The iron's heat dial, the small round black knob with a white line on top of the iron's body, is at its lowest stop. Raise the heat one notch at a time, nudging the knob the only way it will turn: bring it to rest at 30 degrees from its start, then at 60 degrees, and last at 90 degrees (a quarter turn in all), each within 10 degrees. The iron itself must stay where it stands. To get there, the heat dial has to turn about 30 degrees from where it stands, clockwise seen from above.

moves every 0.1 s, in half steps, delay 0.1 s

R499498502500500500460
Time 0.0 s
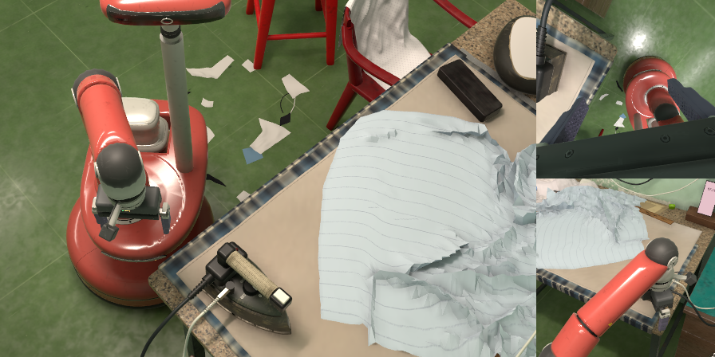C560 R446804396500600500400500504110e420788467

R512500505497496503460
R532502506493488508460
R555502513488482514460
R575502517486476517460
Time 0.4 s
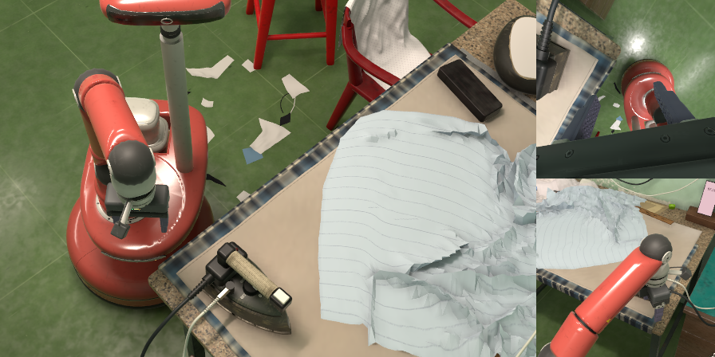C560 R451804396496600497400496498067e420788467

R585498521484472518460
R588494521486472519460
R589492519484472521469
R589494516486472522500
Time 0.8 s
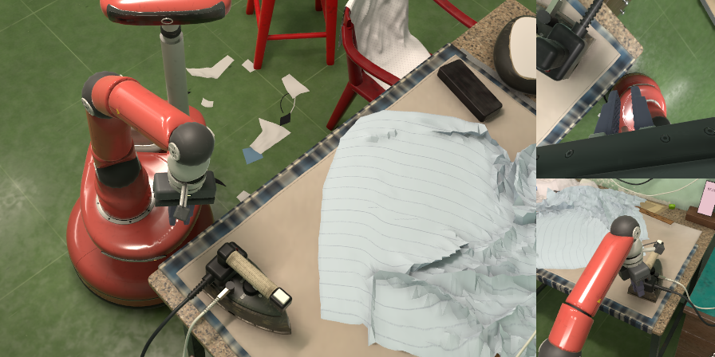C560 R469804401484597484404481480010e425789466

R576496510490476518500
R558500503493482515500e553512485
R543500500495484512500e556510503
R543500503495484512500e556512509
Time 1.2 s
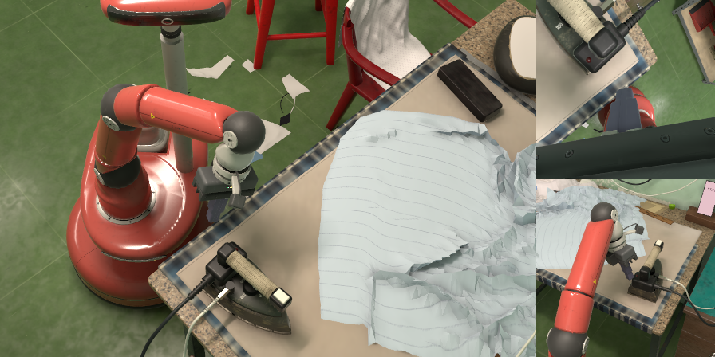C560 R486803402474593473413465465000e437791461

R551504494494482516500e565518501
R563512483493476520500e577528493
R567524468492472525500e578534483
R558532455492474525500e571536477
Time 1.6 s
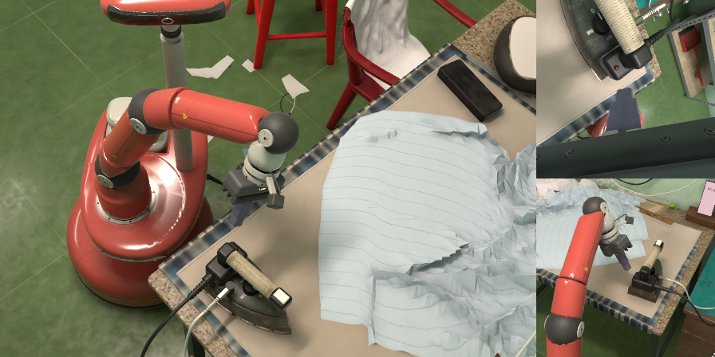C560 R497805400468588465423454455000e448795460

R545542439493474526500
R536550428496474526500
R524546433497478521500
R512534447495486515500
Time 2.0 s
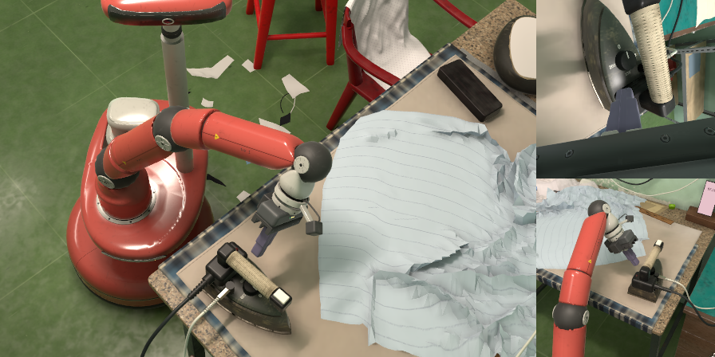C560 R507815386459579455443439444000e461802455

R502518470496492507500
hold
hold
hold
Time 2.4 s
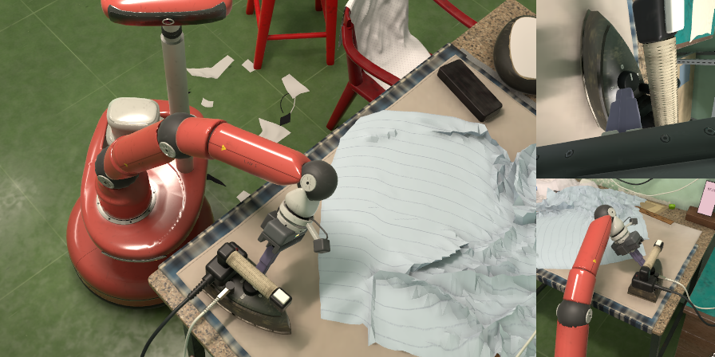C560 R508819380457576452449436443000e463804452

hold
hold
R496496505
hold
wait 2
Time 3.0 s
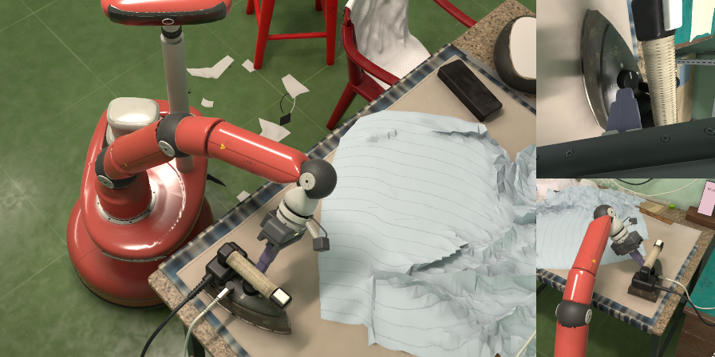C560 R508818381457576452449436443000e463804453

R497500500
R494502498
R491504498
R490504496
R493506496
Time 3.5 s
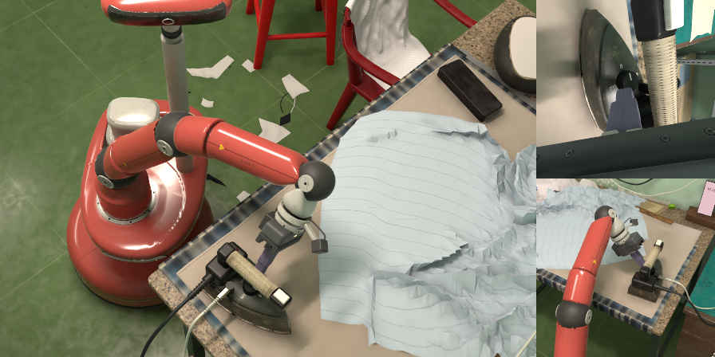C560 R507819380457576452449436443000e462804453

R494508495
R493508496
R493506496
R493506496
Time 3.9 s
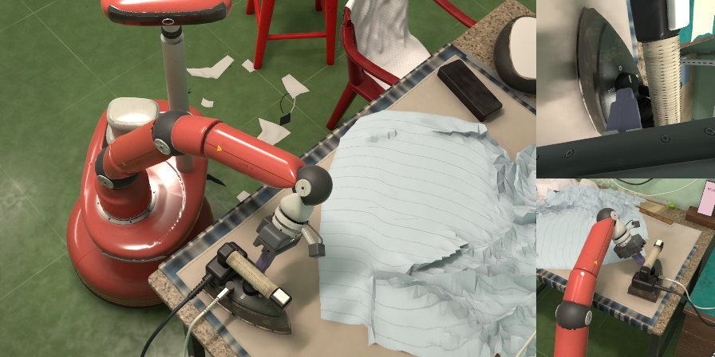C560 R505821378457576452449436443000e461803453

R493508496
R493506496
R499498502
hold
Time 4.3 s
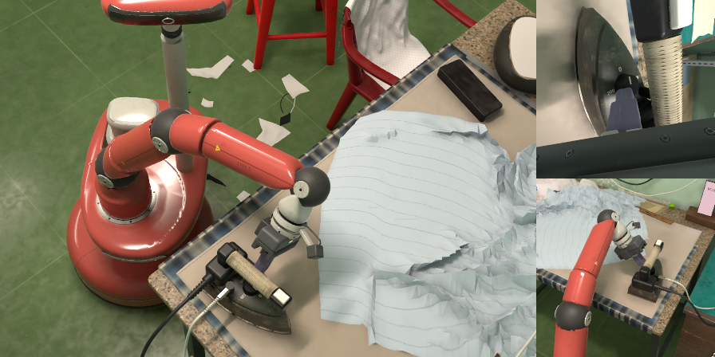C560 R505822378458577451449436443000e460802453

hold
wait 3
R496500502
R496502499
R497504497
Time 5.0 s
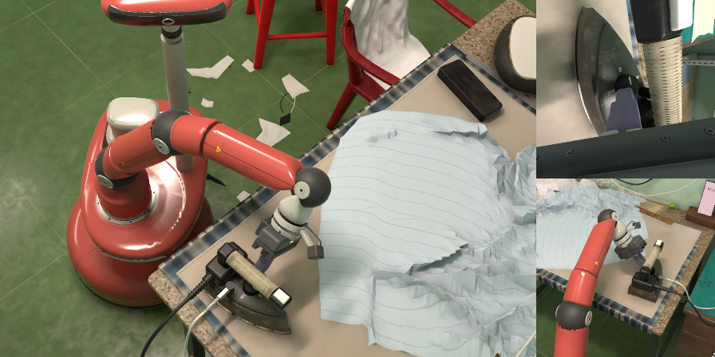C560 R505822378458577452449436443000e460802453

R498504496
R501504493
R504504493
R504504493
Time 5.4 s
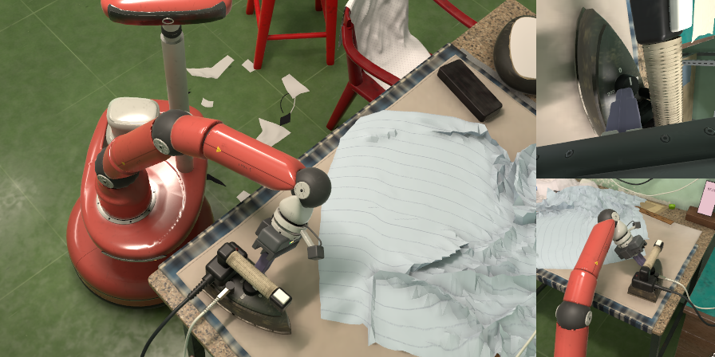C560 R506822377458577452449436443000e461803452

R504504493
hold
R500502497
R502498501
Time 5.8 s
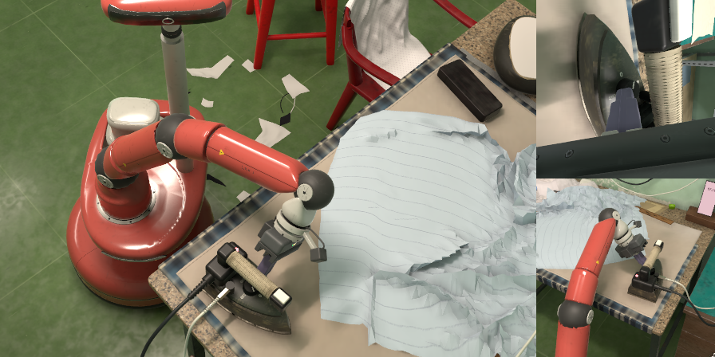C560 R507822377457576452449436443000e463804451

R503492505
hold
hold
hold
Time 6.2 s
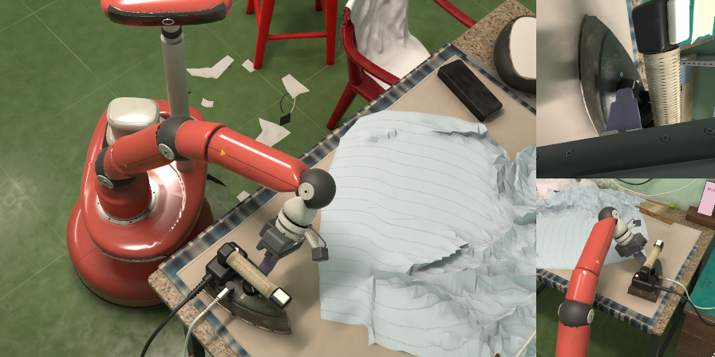C560 R507821377457577452449436443000e463805451

R499496504
R498496506
R495496506
R493496508
R493498508
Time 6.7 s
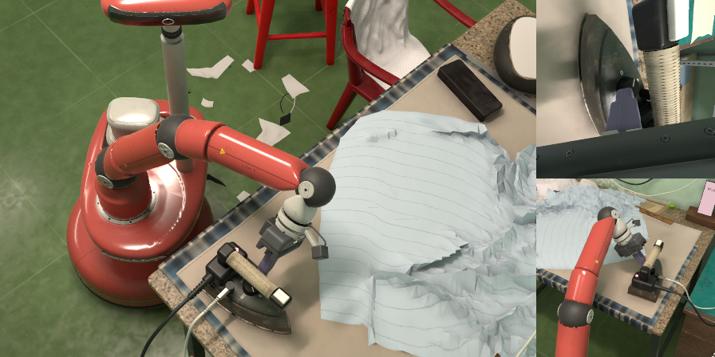C560 R507821378457576452449436443000e463804452

R492498506
R492500503
R493502502
R493508499
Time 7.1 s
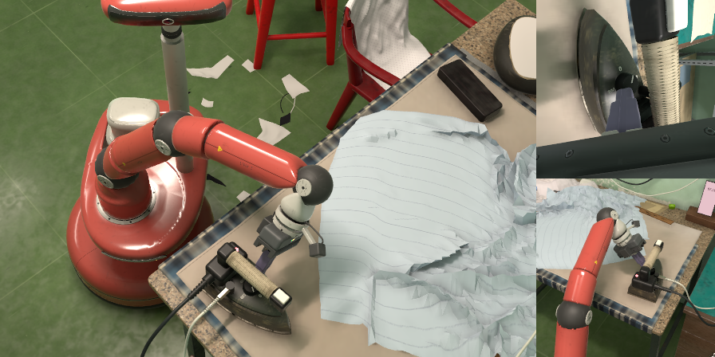C560 R506821378458576452449436443000e461803453

R493510496
R495504496
R500502494
R501502493
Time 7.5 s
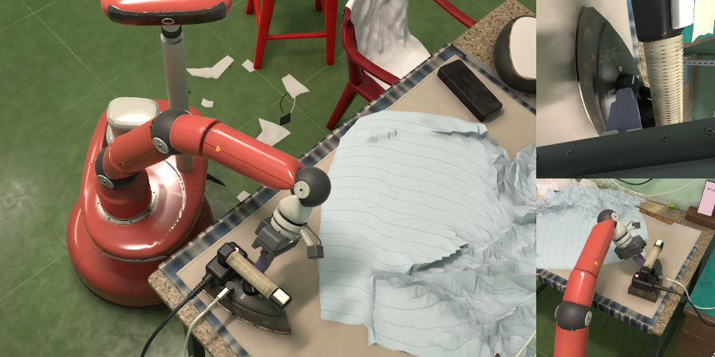C560 R505822378458577452449436443000e461803453

R502502491
R502502491
R501502493
hold
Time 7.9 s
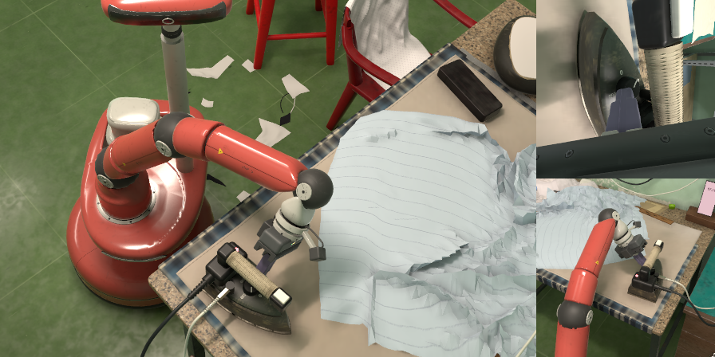C560 R506822377458577452449436443000e462804452

R497502497
R500496500
R502492504
R502492507
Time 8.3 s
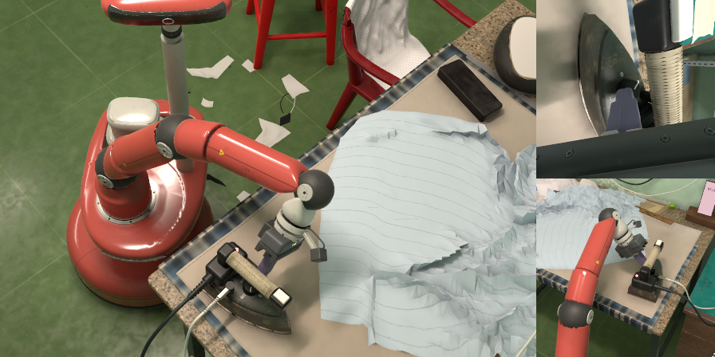C560 R507822377457577452449436443000e463804451

R500494506
hold
hold
R497498503
R498496506
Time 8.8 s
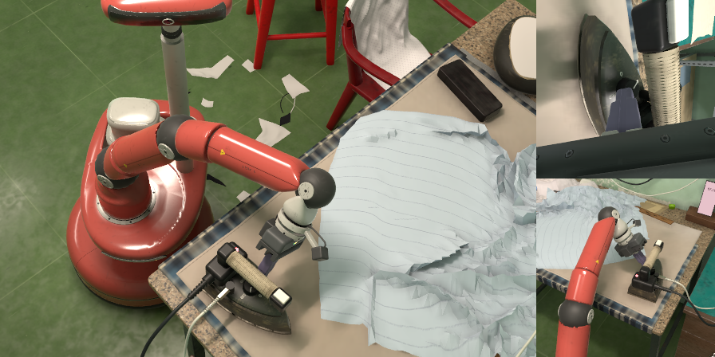C560 R507821377457577452449436443000e463805451

R496496507
R493496508
R492498506
R492498506
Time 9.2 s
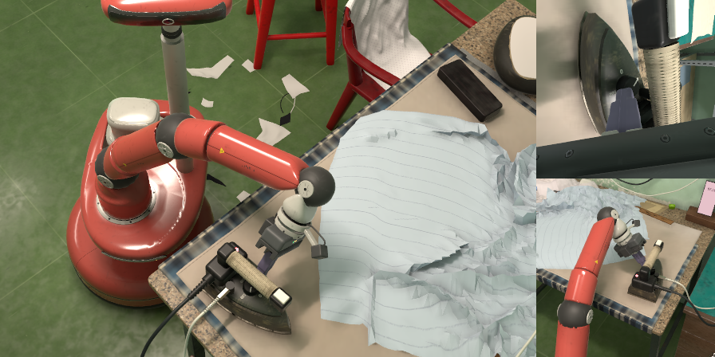C560 R507821378457576452449436443000e462804452

R493500505
R493502502
R491506498
R491510495
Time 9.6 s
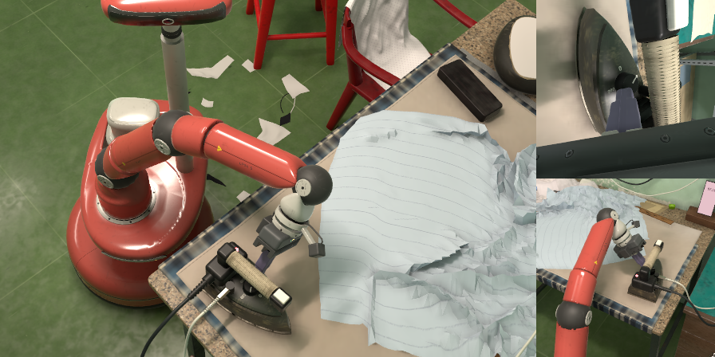C560 R506821378457576452449436443000e461803453

R497506495
R501504496
R504504493
R505504491
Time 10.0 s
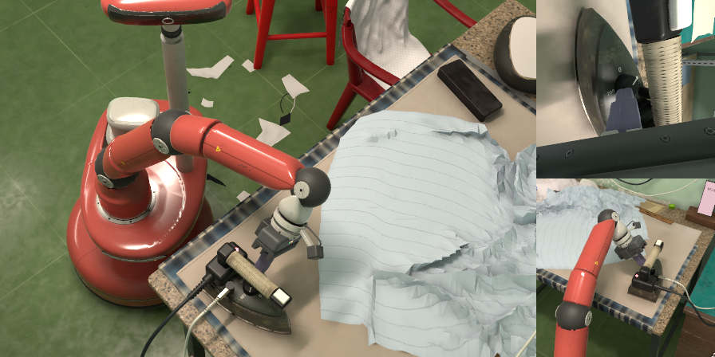C560 R505822378458576451449436443000e461803452

R505504491
R502504494
R501504496
R500502497
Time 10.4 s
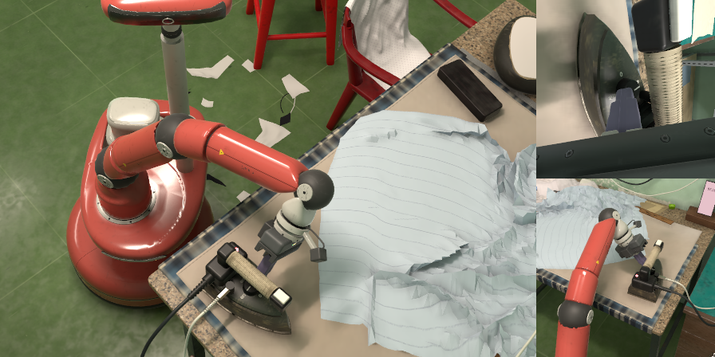C560 R507822377457576452449436443000e462804451

R502498501
R503492505
hold
hold
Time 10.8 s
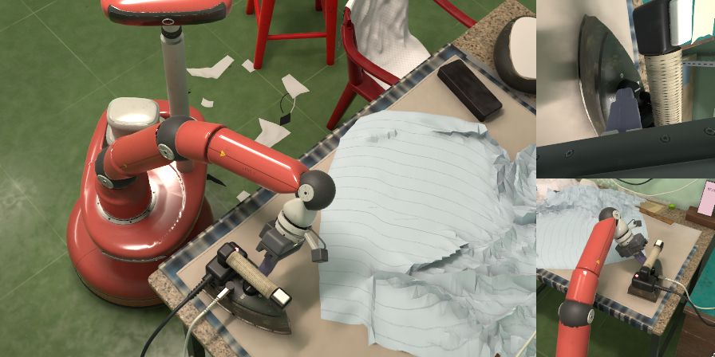C560 R507821377457577452449436443000e463805451

hold
R506486511500496500500
R517472520500490500500
R528464529500482500500
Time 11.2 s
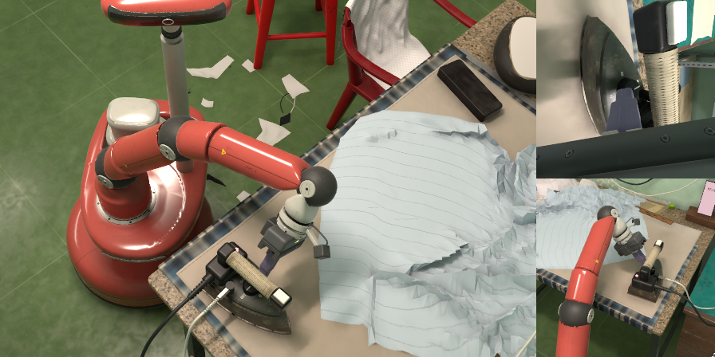C560 R509818379459577450451436441000e464805452

R531462535500476500500
R532464536500472500500
R532468533500472500540
R534476534500470500540
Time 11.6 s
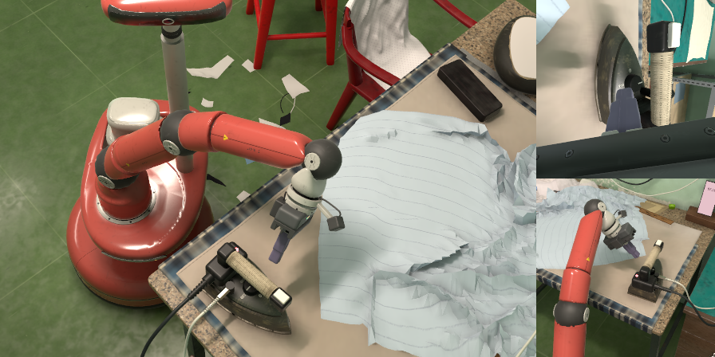C560 R516812385468577444462436433000e465805454

R532478533498472499540
R526482528498476499540
R520488523500482500540
R509492514500490500540
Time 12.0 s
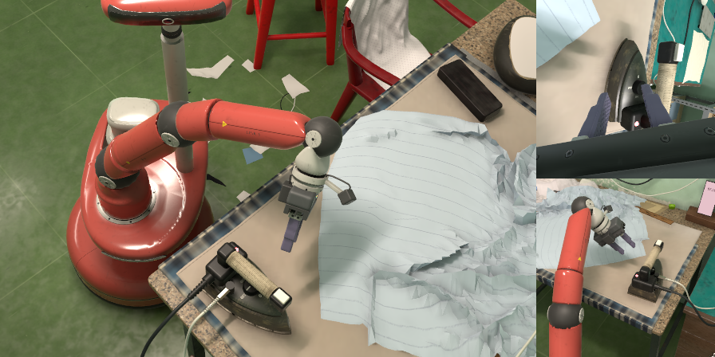C560 R522808391479576439475436428051e463802458

R502496504500496500540
R499500502500500500538
hold
hold
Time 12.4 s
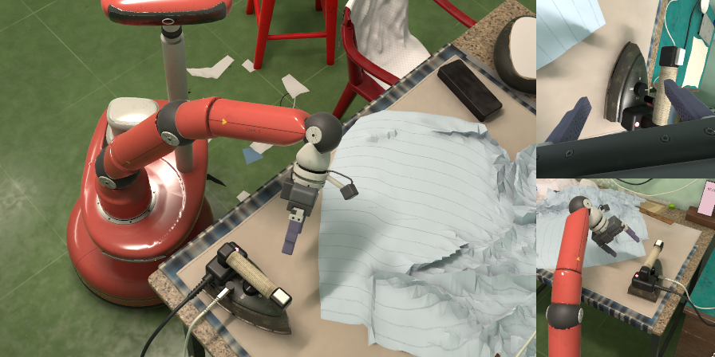C560 R523808392481576439477436427108e463802459

R497498500
hold
hold
hold
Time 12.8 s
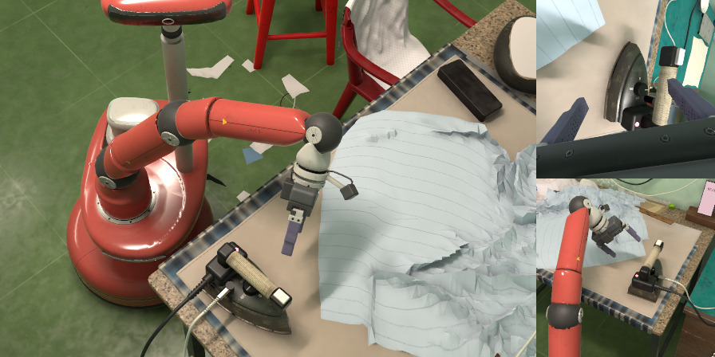C560 R523808392481576439477436427110e463802459

hold
hold
hold
hold
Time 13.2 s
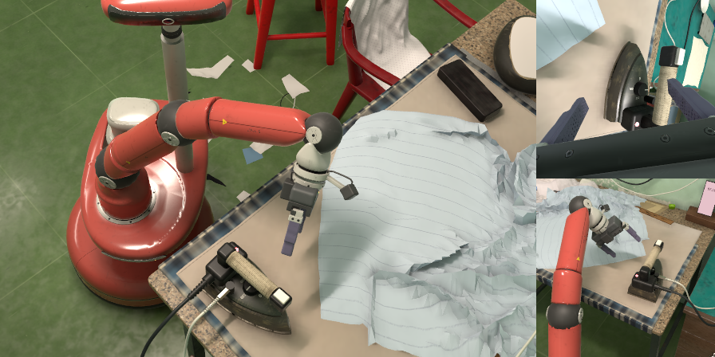C560 R523808392481576439477436427110e463802459

done
